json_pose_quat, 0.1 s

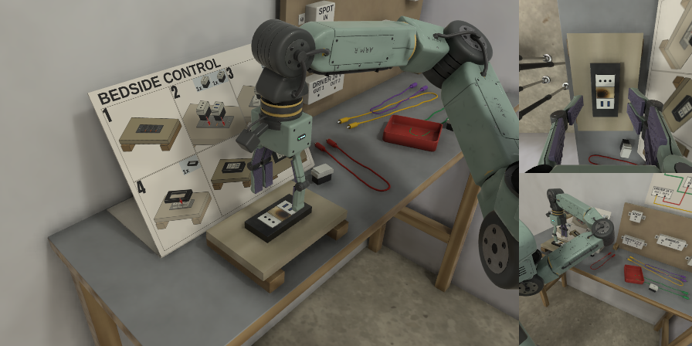R 540 217 109, 0 0 -100, 97 23 0, 72. Base. Camera 37 556 546, 72 -43 -55, -51 -86 0
{"arm": {"position": [0.540, 0.217, 0.109], "rotation": [0.001, -0.619, -0.785, 0.000], "gripper": 0.072}, "base": [0.000, 0.000, 0.000]}

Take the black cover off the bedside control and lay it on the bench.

{"arm": {"position": [0.540, 0.217, 0.099], "rotation": [0.001, -0.618, -0.786, 0.000]}}
